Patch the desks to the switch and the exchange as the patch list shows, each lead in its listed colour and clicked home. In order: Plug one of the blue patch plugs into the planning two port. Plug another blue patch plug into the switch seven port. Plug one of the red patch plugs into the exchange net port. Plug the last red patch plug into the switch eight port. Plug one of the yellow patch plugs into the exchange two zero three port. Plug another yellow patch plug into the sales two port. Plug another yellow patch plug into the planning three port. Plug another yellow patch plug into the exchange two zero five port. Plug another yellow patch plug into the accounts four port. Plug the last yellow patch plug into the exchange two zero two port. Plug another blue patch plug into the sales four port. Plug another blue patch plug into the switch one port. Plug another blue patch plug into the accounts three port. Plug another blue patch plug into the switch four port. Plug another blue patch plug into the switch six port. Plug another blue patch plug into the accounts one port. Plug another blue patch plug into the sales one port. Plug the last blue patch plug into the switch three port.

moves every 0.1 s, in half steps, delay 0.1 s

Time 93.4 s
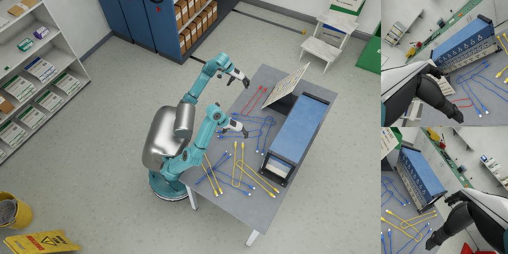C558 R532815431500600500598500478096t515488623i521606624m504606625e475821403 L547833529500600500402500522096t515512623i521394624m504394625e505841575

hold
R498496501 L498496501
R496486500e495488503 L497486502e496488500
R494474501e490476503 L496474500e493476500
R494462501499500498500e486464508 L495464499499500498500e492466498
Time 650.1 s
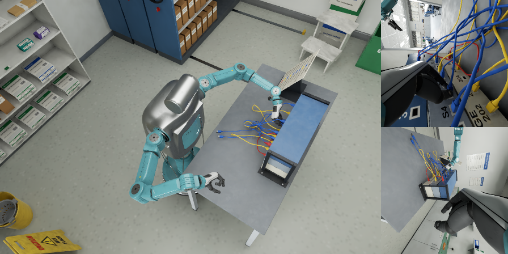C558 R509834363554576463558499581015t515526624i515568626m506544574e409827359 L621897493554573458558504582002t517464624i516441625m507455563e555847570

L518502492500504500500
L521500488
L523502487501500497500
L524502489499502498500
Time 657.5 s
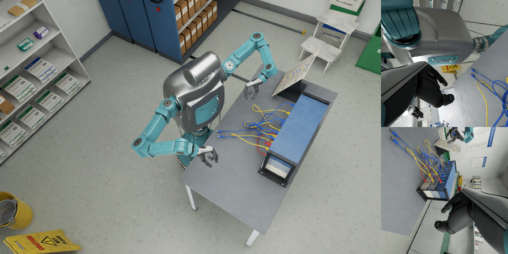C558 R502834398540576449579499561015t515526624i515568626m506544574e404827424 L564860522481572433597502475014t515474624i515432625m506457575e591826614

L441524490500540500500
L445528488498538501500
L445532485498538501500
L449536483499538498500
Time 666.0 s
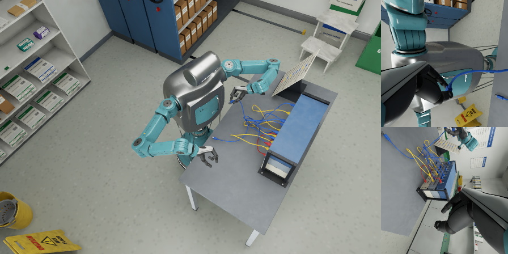C558 R502834398540576449579499561015t515526624i515568626m506544574e404827424 L541852515445570455564500423003t516466624i516442625m506455562e608838579

L540492525500462500500
L539494524500464500500
L539496524500464500500
L539498524500462500500t502486496i502512496
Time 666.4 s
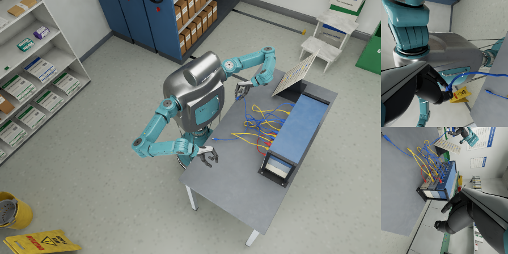C558 R502834398540576449579499561015t515526624i515568626m506544574e404827424 L550850520459570441582500443004t516467624i516442625m506455562e601832600

L538500522502462499500t502488496i502511496
L538502522502462499500t502485495i502514495
L540504521500462500500t502483494i503517494e438470568
L540504521500462500500t501486495i502514495e436476562
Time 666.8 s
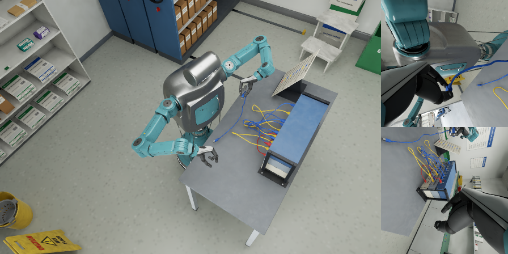C558 R502834398540576449579499561015t515526624i515568626m506544574e404827424 L559851524478571433595500469003t516466624i516442625m506455562e588824617

L539504519500462500500t502483494i503517493
L540508518500462500500t502480493i503520492
L540510518500462500500t502478491i504522490
L543510519500462500500t503475490i505524489
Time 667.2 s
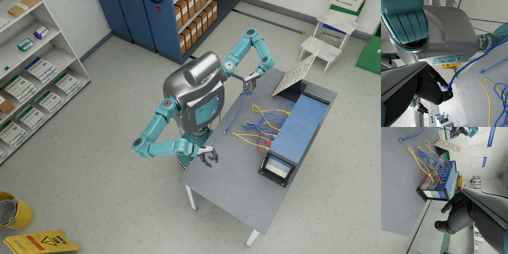C558 R502834398540576449579499561015t515526624i515568626m506544574e404828424 L568852528497570429600501496003t516466624i516442625m506455562e575820627

L543512519502462499500t503474489i505526488
L545514518502462499500
L545516518500462500500t502477490i504523489e454502524
L549520518499462498500t502480492i504521491e463510516
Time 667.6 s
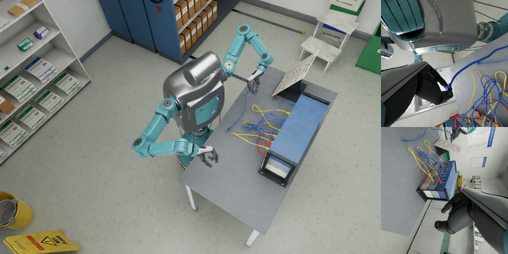C558 R502834398540576449579499561015t515526624i515568626m506544574e404827424 L578855532517571431597501524002t516466624i516442625m506455562e564818633

L551522517500462500500t502477490i504523489
L553524516502462499500t503475489i503526487
L555528515502462499500t503477491i502523489
L557532511500462500500t504476490i503525488
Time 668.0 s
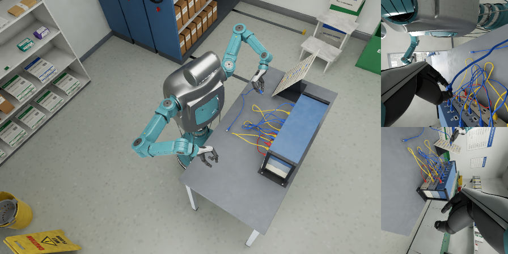C558 R502834398540576449579499561015t515526624i515568626m506544574e404827424 L590860536535570438587500550002t515465623i517442625m506455562e558818635

L562536508500462500500t504475489i504526487
L568542502500462500500
L572548498502462499500i505525488
L578556492501468497500
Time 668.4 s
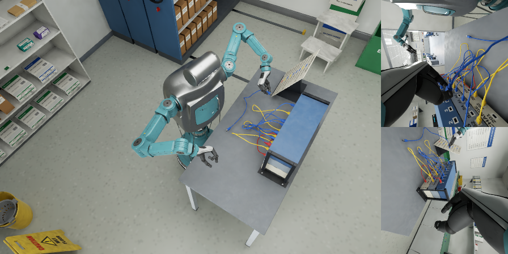C558 R502834398540576449579499561015t515526624i515568626m506544574e404827424 L605868537551571450569501572002t516466624i516442625m506455562e561816634

L579562485499474498500
L579566480500484500500
L574566476
L567562473
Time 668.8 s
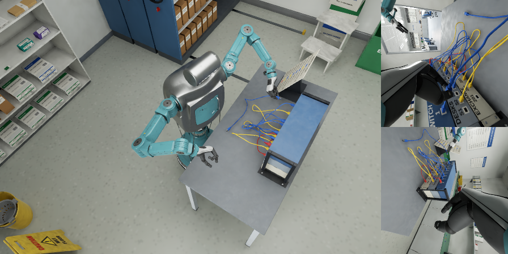C558 R502834398540576449579499561015t515526624i515568626m506544574e404827424 L622881535558571459557500582002t516466623i516442625m506455562e575821627

L557556472
L547548473
L540542477
L533534481t502477491i504523490
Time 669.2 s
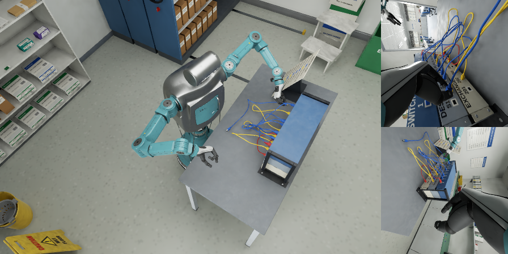C558 R502834398540576449579499561015t515526624i515568626m506544574e404827424 L633893529558570459557500582002t516466623i516442625m506455562e586829620

L525528483t502485495i503516494
L513516490t501490497i501511496
hold
Lt501489497
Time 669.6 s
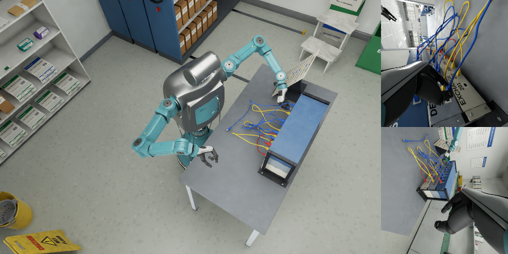C558 R502834398540576449579499561015t515526624i515568626m506544574e404827424 L638898526558570459557500582003t516466624i516442625m506455562e589831617

L500500500
hold
hold
hold
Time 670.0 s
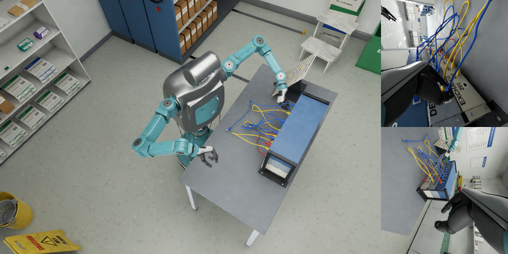C558 R502834398540576449579499561015t515526624i515568626m506544574e404827424 L638898526558570459557500582003t516467624i516442625m506455562e589831617

hold
L502498496502500503500
L506498494504500507500
L508500493505500509500t500487496i502513495
L508500493505500509500
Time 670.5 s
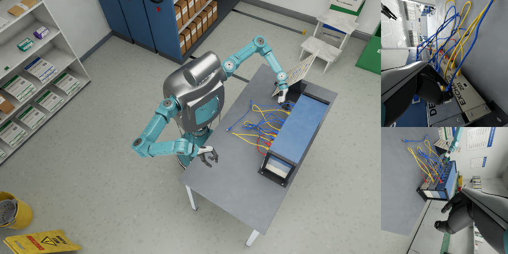C558 R502834398540576449579499561015t515526624i515568626m506544574e404827424 L638898525555574461557501582003t516467624i516442625m506455562e590831615

L508500493
L508500493
L509500492i502513496
L509500492
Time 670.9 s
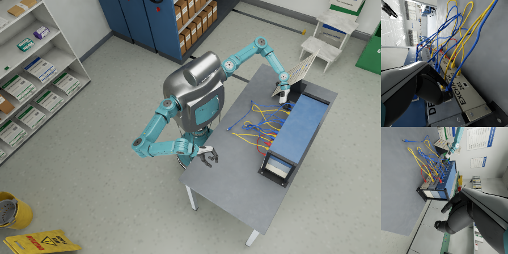C558 R502834398540576449579499561015t515526624i515568626m506544574e404827424 L640898524554575462557501582003t515467624i516442625m506455562e592831613

L510500494
L510500494t502484495i503516494
L510498494t501481494i503519493
L510498494t502479492i504522491
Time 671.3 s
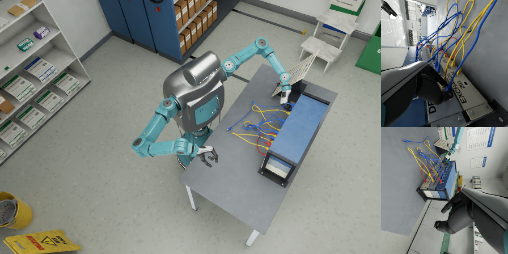C558 R501834399540576449579499561015t515526624i515568626m506544574e404827424 L641898523554575462558501582003t516466624i516442626m506455562e593832612

Lt502476491i505524489
L507500496t502473489i505527487
Lt502472488i506528486
hold
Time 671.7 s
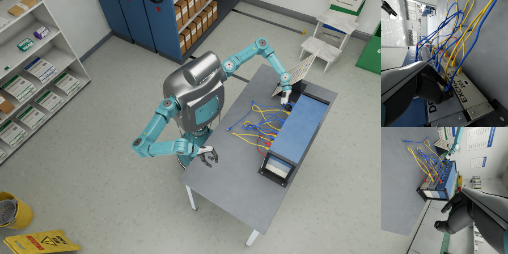C558 R501834398540576449579499561015t515526624i515568626m506544574e404827424 L642898522554575462557501582002t516466624i516442625m506455562e593832612

L509500495t503469486i506530484
L514500492498502501500i506531484
L519498489
L523498487t502469486
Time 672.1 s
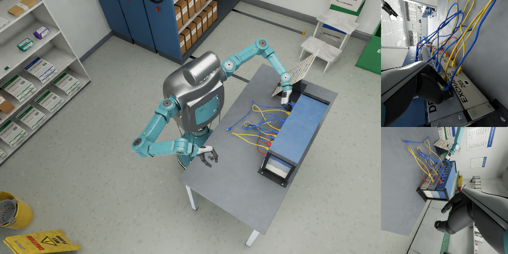C558 R501834399540576449579499561015t515526624i515568626m506544574e404827424 L642898522553575461559501581002t518465624i516442625m506455562e594833611

L525498488500500500500
L528498489499502498500
L527500487
L524502486499494498500
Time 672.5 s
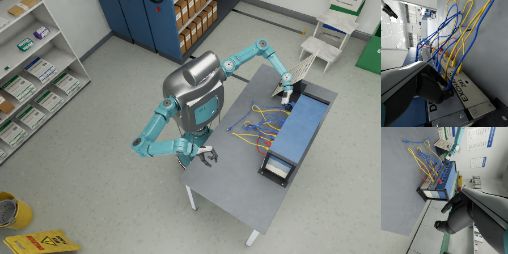C558 R501834399540576449579499561015t515526624i515568626m506544574e404827424 L643897522552575460561501580002t520465624i517442626m506455562e595833610

L523502484498492501500
L523500484498496501500
L524500486
hold
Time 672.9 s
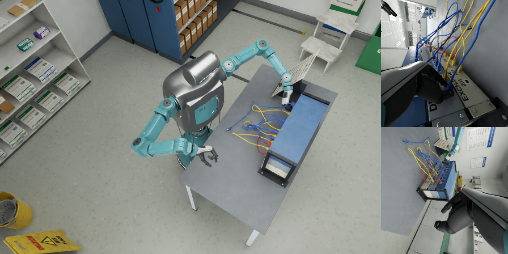C558 R501834399540576449579499561015t515526624i515568626m506544574e404827424 L643897521553575461559500580002t520465624i517443625m506455562e595833610

L524500486498498501500
hold
hold
hold
hold
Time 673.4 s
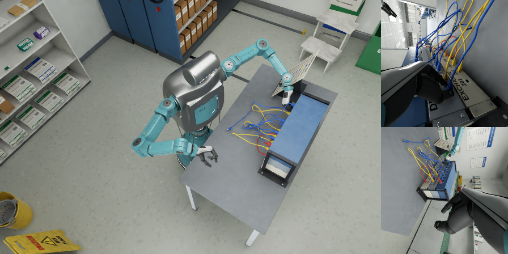C558 R501834399540576449579499561015t515526624i515568626m506544574e404827424 L643897521553575461560500580002t520465624i517443625m506455562e595833610

hold
hold
L519502489500500500500
L516502491503502498500
L514502492505502497500
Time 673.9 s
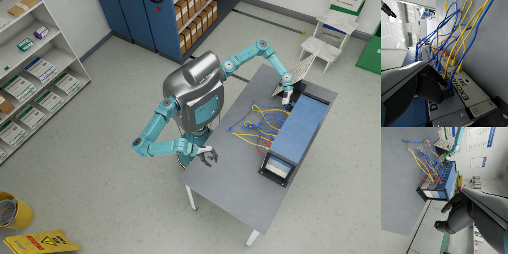C558 R501834399540576449579499561015t515526624i515568626m506544574e404827424 L643897521553575461561498579002t520465624i517443625m506455562e595833610

L514502492503502498500
L514502492502502499500
hold
hold
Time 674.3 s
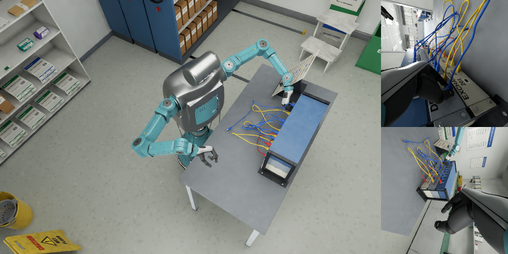C558 R501834399540576449579499561015t515526624i515568626m506544574e404827424 L643897521553575461562496578002t520465624i517443625m506455562e595833609

hold
L509502495
L505502497
L502502499
L500502500
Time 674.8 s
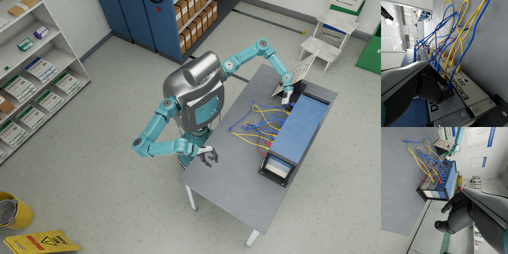C558 R501834398540576449579499561015t515526624i515568626m506544574e404827424 L643897521554575461562496578002t519465624i516442625m506455562e595833610

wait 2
L500500500
L498500501
L495502503
L492502507
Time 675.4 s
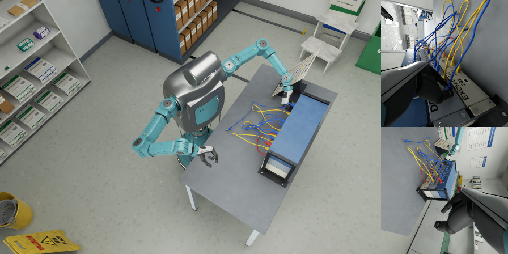C558 R502834398540576449579499561015t515526624i515568626m506544574e404827424 L643897522554575461562496578002t518465624i516442626m506455562e594832610

L491500508t501471488i506529486
L498500501500500500500t502468486i506532484
L499500498501500502500
hold
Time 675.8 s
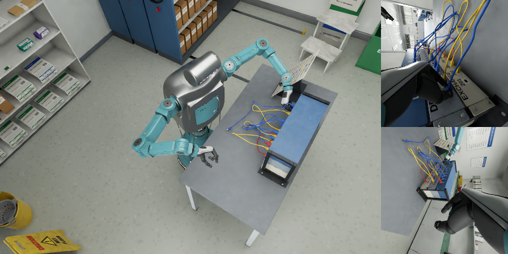C558 R502834398540576449579499561015t515526624i515568626m506544574e404827424 L643897522554574461562496579002t517465624i516442626m506455562e594832611

Li507533483
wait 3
L498500501
L495500503t502470487i506530485
L493500504t503467485i507533483
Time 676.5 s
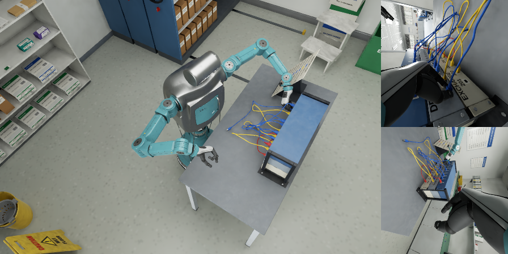C558 R502834398540576449579499561015t515526624i515568626m506544574e404827424 L643897522554575461562496579002t517466624i516442626m506455562e594832611

L491500505
L490500506
L488500507
L488500507
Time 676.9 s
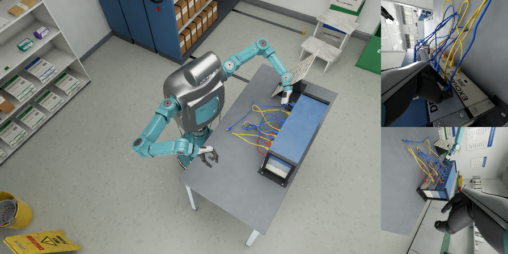C558 R502834398540576449579499561015t515526624i515568626m506544574e404827424 L642897522554575461562496579002t516466624i516442626m506455562e594832611

L488500507
L500498500500500500500
hold
hold
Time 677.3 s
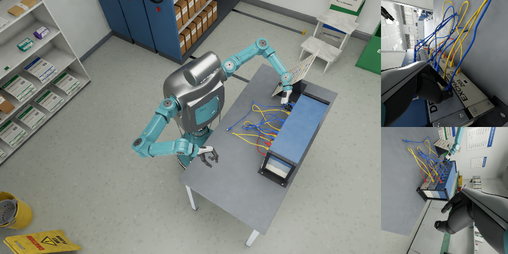C558 R502834398540576449579499561015t515526624i515568626m506544574e404827424 L642897522554575461562497579002t516465624i516442626m506455562e594832611

hold
hold
hold
L498498501497500502500
L499500503491498505500
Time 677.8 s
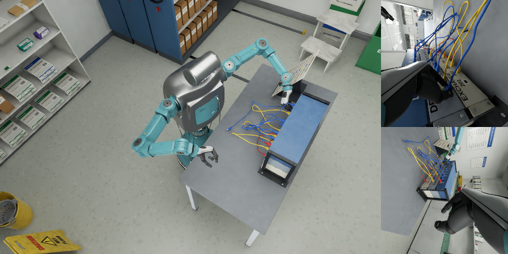C558 R502834398540576449579499561015t515526624i515568626m506544574e404827424 L642897522554574460562497579002t516465624i516442626m506455562e594832611

L499500503491498508500
L496498505494498506500
L493498504
L491500505
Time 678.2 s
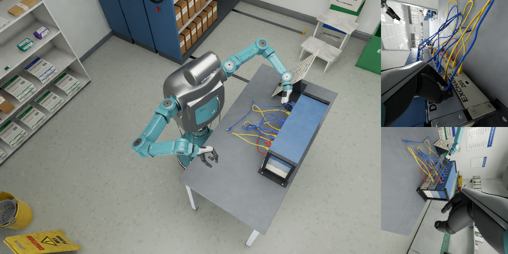C558 R502834398540576449579499561015t515526624i515568626m506544574e404827424 L642897523552574458560503580002t516465624i516442626m506455562e593832612

L490500506
L488498507
hold
Lt502469486i506532484
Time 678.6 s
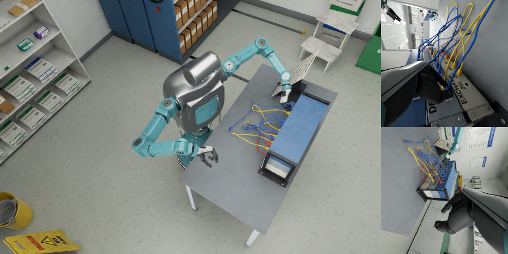C558 R501834398540576449579499561015t515526624i515568626m506544574e404827424 L640897524551575458560503580002t516465624i516442626m506455562e592832613

Lt502476491i505525489
Lt500484495i503518494m500500499
Lt501484495
Lm500500501
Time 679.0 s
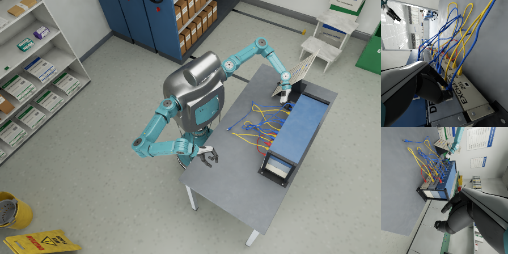C558 R502834398540576449579499561015t515526624i515568626m506544574e404827424 L641897524551575458560503580003t516466625i516442626m506455562e592832613

Li503518493m500500501
hold
hold
hold
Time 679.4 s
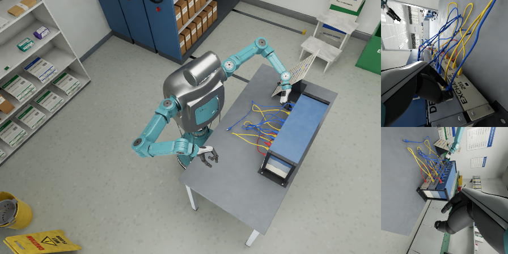C558 R502834398540576449579499561015t515526624i515568626m506544574e404827424 L641897524551575458560503580003t516467625i516442626m506455562e592832613

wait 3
L502502499
L503502498
L505500497
L507500496
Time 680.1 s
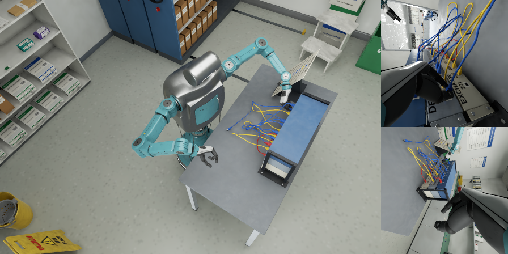C558 R502834398540576449579499561015t515526624i515568626m506544574e404827424 L641897523551575458561503580003t516467625i516442626m506455562e593832612

Lt501480493i503519493
L503500498499500498500t501477491i504522491
Lt502474490i505525489
Lt502471488i506528487
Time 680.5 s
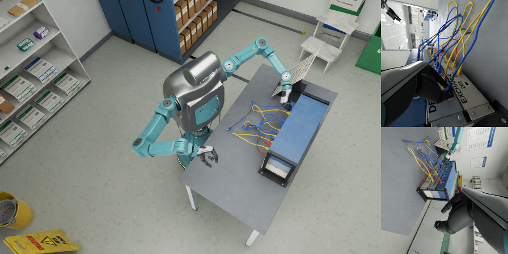C558 R501834398540576449579499561015t515526624i515568626m506544574e404827424 L641897523552574457561503579002t517466625i516442626m506455563e593832612

L505500497t502468485i506532483
L511498491t503466484i507534482
L518498487
L520500486
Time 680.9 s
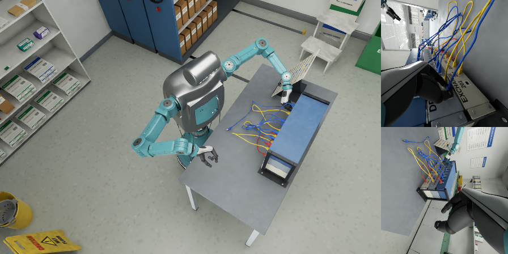C558 R501834399540576449579499561015t515526624i515568626m506544574e404827424 L642897522551575457561503579002t518465625i516442626m506455563e594833611

L523498487
L524498486499502498500
L525500488
L520502486499498498500
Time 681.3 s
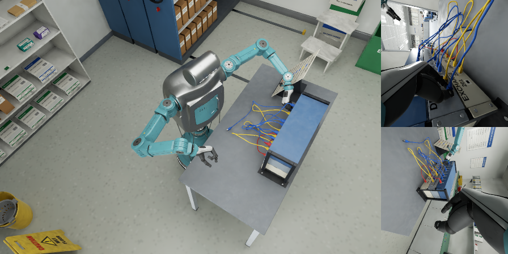C558 R501834399540576449579499561015t515526624i515568626m506544574e404827424 L644897522550575457562503578002t519465624i516442626m506455563e595833609

L517502486499494498500
hold
L520500486
hold
hold
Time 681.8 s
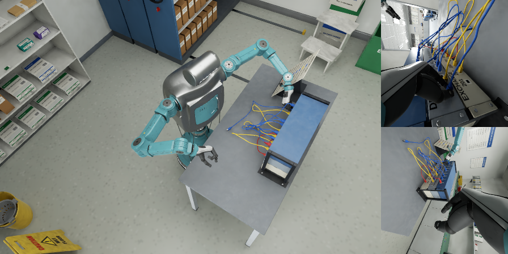C558 R501834399540576449579499561015t515526624i515568626m506544574e404827424 L644897521551575458561503579002t519465625i516443626m506455563e595833609

L510500494t500468486i506533483
L504500500t499478491i504522489m500501503
L503500498t497496498i500504497m500503505
L503500498t497507500i499491499m500500507
